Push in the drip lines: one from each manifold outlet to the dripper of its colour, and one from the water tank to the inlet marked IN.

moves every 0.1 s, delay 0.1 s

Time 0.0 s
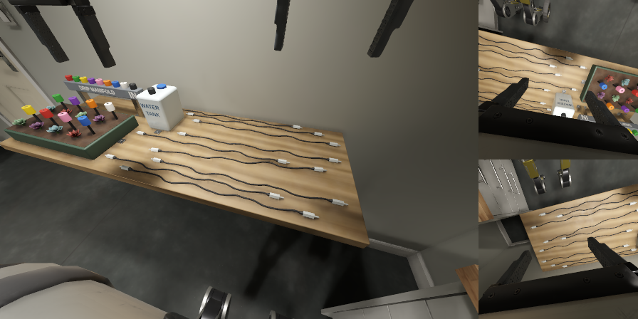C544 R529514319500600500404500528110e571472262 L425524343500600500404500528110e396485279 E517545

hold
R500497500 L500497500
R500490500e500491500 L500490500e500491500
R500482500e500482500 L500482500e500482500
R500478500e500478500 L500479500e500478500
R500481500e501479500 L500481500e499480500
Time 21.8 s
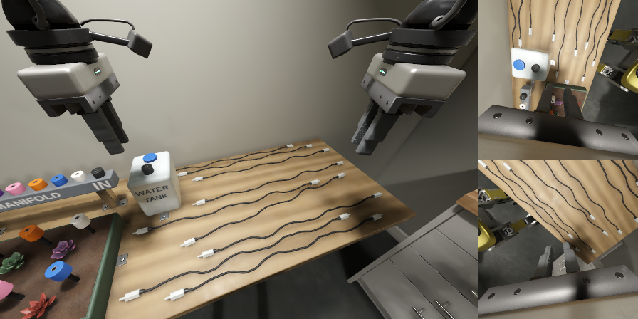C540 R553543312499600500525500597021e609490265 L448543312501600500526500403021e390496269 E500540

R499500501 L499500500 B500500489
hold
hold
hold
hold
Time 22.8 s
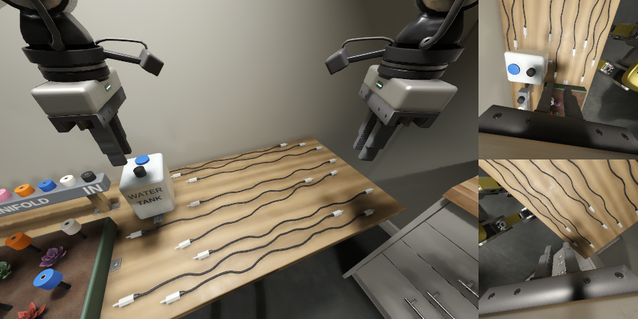C540 R559549313510600501517498598021e610493268 L450549306491600497527499404021e393495272 E500540

R530532506501488485500 L512533473496499514500
R531533506501487485500 L513533472496499514500e530489522
R531533506501487485500e506518508 L512533472495498514500e536489524
R530533506501488485500e506519508 L513533472495498514500
R530533507501488485500e506521508 L513532472495499514500
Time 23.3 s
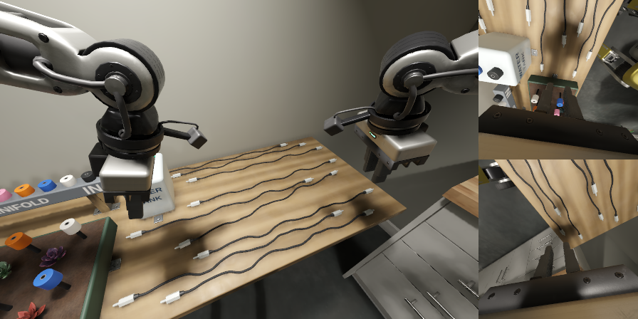C540 R575567316536593508493495600021e613501271 L457567291466593488530499405021e410490284 E500540

R529532507501488485500e507523507 L513532473496499514500
R529533507501488485500e508527506 L513533473496498513500
R527534507501490487500e507527505 L513534475496498511500
R524535506501491489500e506527504 L511535477497499510500
R521534505501493491500e505525503 L510535480497499508500
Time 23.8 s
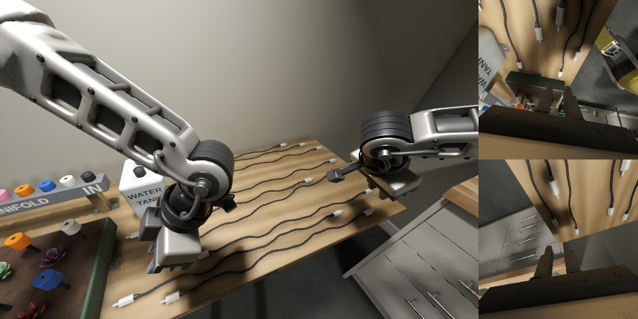C540 R588583319554583517474497596021e616512274 L463583279447583481533500405021e432494296 E500540

R518532504500494493500e504525502 L509532483498499506500
R512523503500496495500e503520501 L506523488499499504500
R507514502501497497500e503513499 L504514492499500502500
R503505501e501506499 L502506497
R501502500500500500500 L500502499500500500500
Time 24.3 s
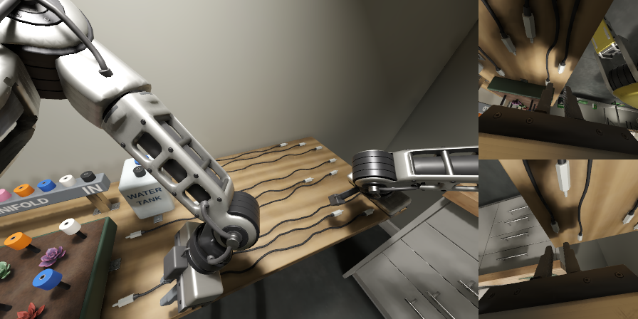C540 R595596321560577522466500594021e618523275 L466596272439577479533500406021e450504303 E500540

hold
hold
R500503500 L500503500500499500500
R500507501 L499508500
R500515501e500510503 L498515500500498500500
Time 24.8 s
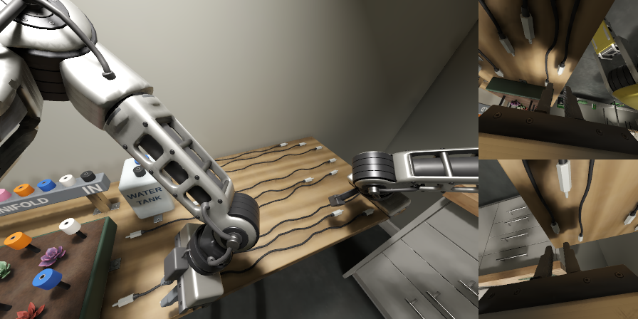C540 R596597321560577522466500594021e618524275 L466597272440577478534500406021e451506303 E500540

R500520501e499516504 L498519500500497500500
R500520500500501500500 L498520500500497500500
R500517500 L499518500
R500514500 L499514500500499499500
R500511500 L500511501
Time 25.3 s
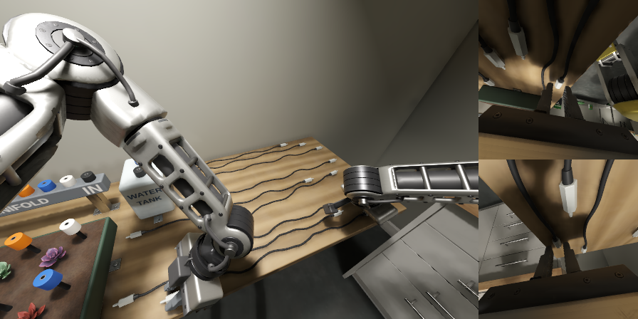C540 R596607321561577522467500594021e617530278 L465607272441577476538500407021e452513306 E500540

R500507500 L500507500
R500505500 L500505500
hold
hold
R498502499 L502502501
R497500499 L503500501
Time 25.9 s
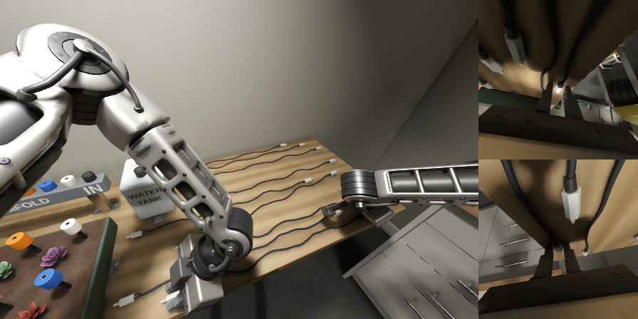C540 R596608322561576522467500594021e616531278 L465608272440576475538500408021e453514306 E500540

hold
R498501500 L503501501
R499501500
R499501500500500501479 L502501501500500499479
hold
hold
